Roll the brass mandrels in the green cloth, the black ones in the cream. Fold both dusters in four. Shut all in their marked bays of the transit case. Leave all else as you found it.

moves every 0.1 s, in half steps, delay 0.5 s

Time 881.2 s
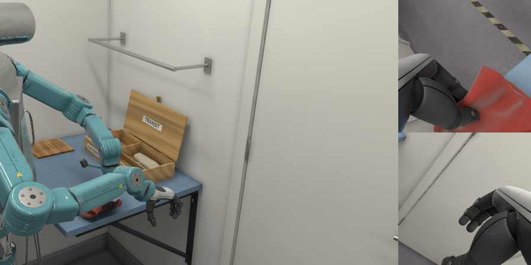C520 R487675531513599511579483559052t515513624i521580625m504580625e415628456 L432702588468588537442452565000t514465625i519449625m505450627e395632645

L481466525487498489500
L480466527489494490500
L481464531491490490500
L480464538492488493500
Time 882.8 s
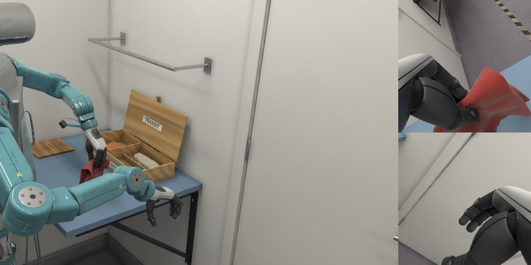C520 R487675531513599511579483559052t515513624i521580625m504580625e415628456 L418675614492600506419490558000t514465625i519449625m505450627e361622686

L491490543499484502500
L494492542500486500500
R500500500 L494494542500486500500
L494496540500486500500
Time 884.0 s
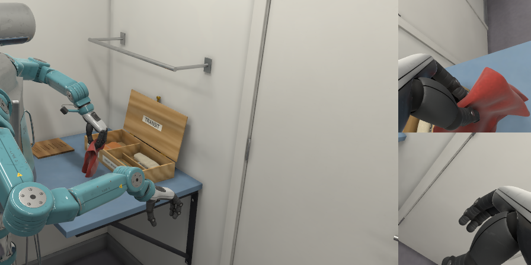C520 R488675531513599511579483559052t515513624i521580625m504580625e415628456 L412669642490599502404490527000t514465625i519449625m505450627e339610695

hold
hold
hold
hold
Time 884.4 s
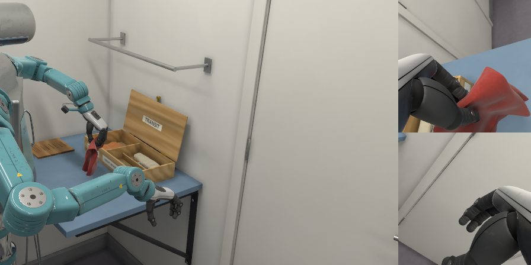C520 R488675531513599510579483559052t515513624i521580625m504580625e415628456 L412669645490599502403490523000t514465625i519449625m505450627e336609696

hold
hold
hold
hold
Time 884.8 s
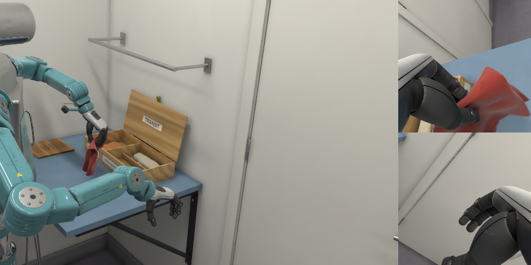C520 R487675531513599510579483559052t515513624i521580625m504580625e415628456 L412669645490599502403490523000t514465625i519449625m505450627e337609696

hold
hold
hold
hold
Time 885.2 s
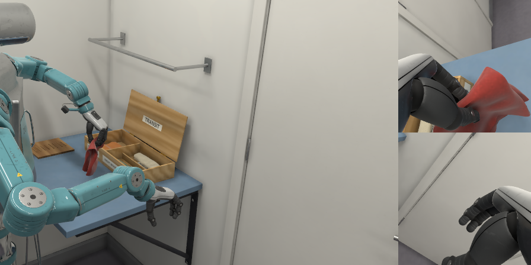C520 R487675531513599510579483559052t515513624i521580625m504580625e415628456 L412669645490599502403490523000t514465625i519449625m505450627e337609696

hold
hold
hold
hold
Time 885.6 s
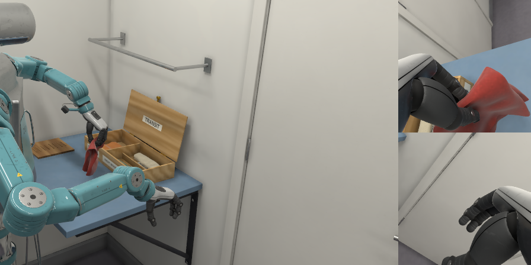C520 R487675531513599510579483559052t515513624i521580625m504580625e415628456 L412669645490599502403490523000t514465625i519449625m505450627e337609696

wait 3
L498498512500496500500
L497498527500492500500
L496498535500488500500
L496498537500488500500
L495496539500488500500
L496496543499486502500
L497498545499484502500
L496498547502484501500
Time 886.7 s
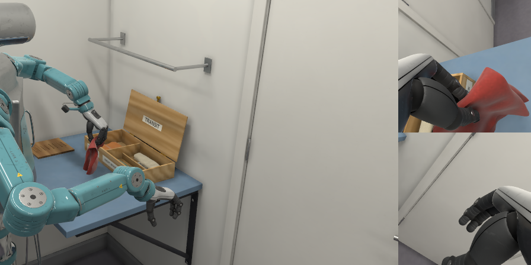C520 R488675531513599511579483559052t515513624i521580625m504580625e415628456 L411669648490599502403490520000t514465625i519449625m505450627e335608696

L494498549502484501500
L495498551500482500500
L494498553500482500500
L494498553499482502500
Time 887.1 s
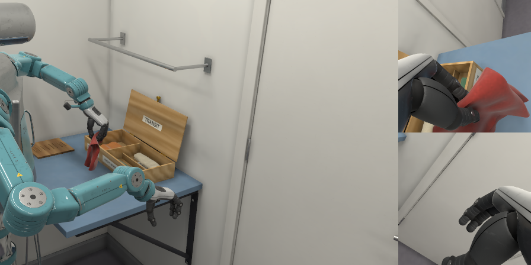C520 R487675531513599511579483559052t515513624i521580625m504580625e415628456 L410668656489599501401489511000t514465625i519449625m505450627e330605697

L495498556499482502500
L497498558502482501500
L495500557502480501500
L495500557500480500500
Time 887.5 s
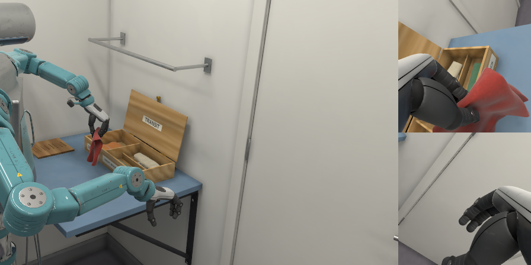C520 R487675531513599511579483559052t515513624i521580625m504580625e415628456 L409668667489599500401489498000t514465625i519449625m505450627e325602697

L494500559500480500500
L494498559499480502500
L495498557499480502500
L497500558502480501500
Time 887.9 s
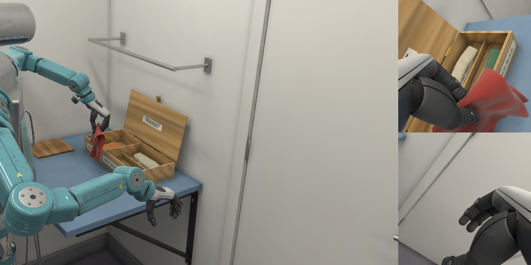C520 R488675531513599511579483559052t515513624i521580625m504580625e415628456 L408667679488599498402488485000t514465625i519449625m505450627e321599696

L495500557502482501500
L495500557500482500500
L495502562499480502500
L495504564499480502500
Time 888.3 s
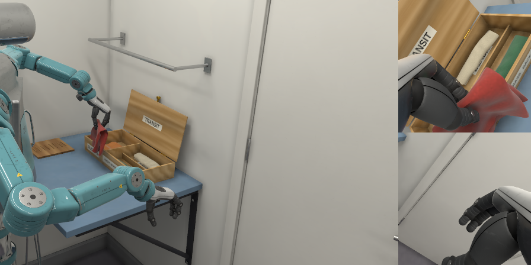C520 R487675531513599511579483559052t515513624i521580625m504580625e415628456 L407668692488599496405487470000t514465625i519449625m505450627e319598696

L495506562499482502500
L496508560499484502500
L498510548499484504500
L498512535499484504500
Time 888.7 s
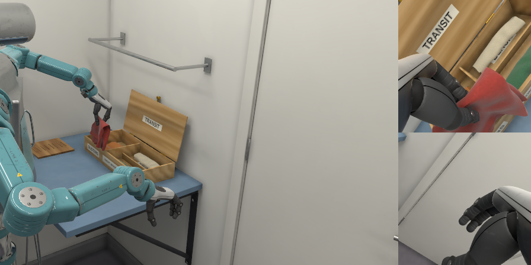C520 R488675531513599511579483559052t515513624i521580625m504580625e415628456 L405667704488599494411487457000t513465625i519449625m505450627e319597696

L500518519500490500500
L499524508502496501500
L499532502502498501500
L500538500
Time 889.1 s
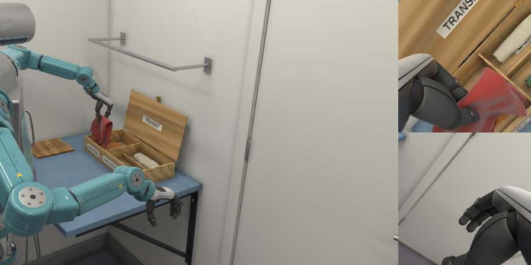C520 R487675531513599510579483559052t515513624i521580625m504580625e415628456 L404669718488599491418485445000t513465625i519449625m505450627e321599696

L502540501e515508501
L500536500
L500520500
hold
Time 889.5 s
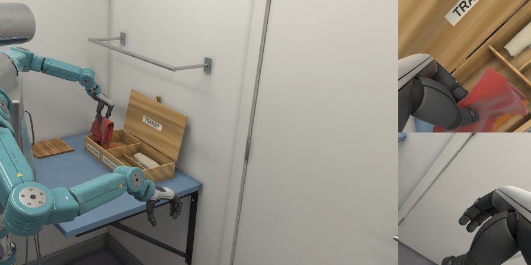C520 R487675531513599510579483559052t515513624i521580625m504580625e415628456 L404673723487599489423483439000t513465625i519449625m505450627e323601696

hold
L500500500
hold
hold
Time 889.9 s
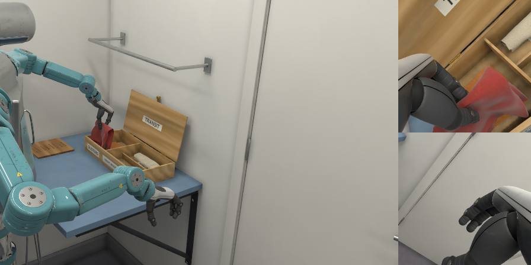C520 R488675531513599511579483559052t515513624i521580625m504580625e415627456 L404681723487599490423483439000t513465625i519449625m505450627e326603696

hold
hold
hold
hold
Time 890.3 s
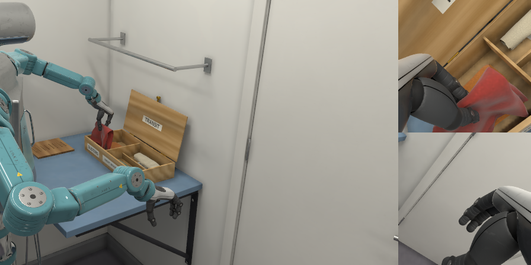C520 R487675531513599510579483559052t515513624i521580625m504580625e415628456 L404682723487599490423483439000t513465625i519449625m505450627e326603696

hold
hold
hold
hold
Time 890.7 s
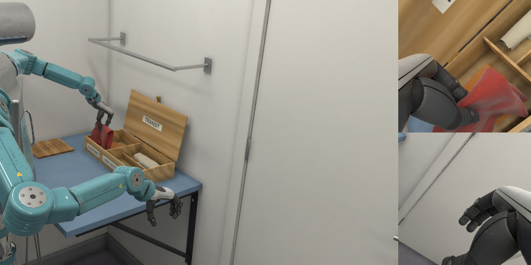C520 R488675531513599510579483559052t515513624i521580625m504580625e415628456 L404682723487599490423483439000t513465625i519449625m505450627e326603696

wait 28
L500504500
L500508500
L502512501
L502512501
L501512503
L503512503
L503512503
L503512503
L505510504
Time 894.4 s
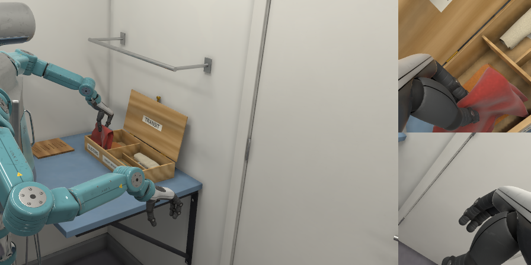C520 R487675531513599510579483559052t515513624i521580625m504580625e415628456 L404683723487599490423483439000t513465625i519449625m505450627e326604696

L505510504
L506510506
L508510507
L510510508
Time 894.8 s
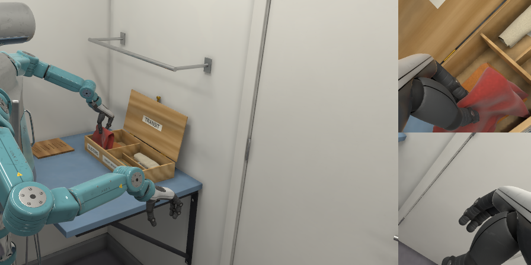C520 R487675531513599510579483559052t515513624i521580625m504580625e415628456 L405686723487599490423483439000t513465625i519449625m505450627e328605696

L511510510
L514510509
L511510510
L511510510
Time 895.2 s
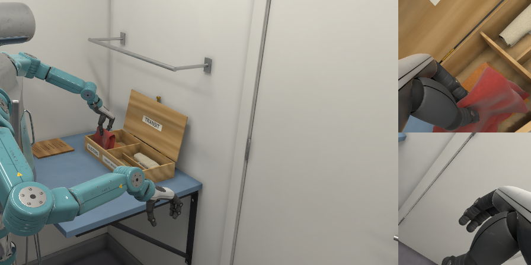C520 R487675531513599510579483559052t515513624i521580625m504580625e415628456 L406688725487599490423483439000t513465625i519449625m505450627e329607696

L509512510
L510512508
L510512508
L509512510500500500500
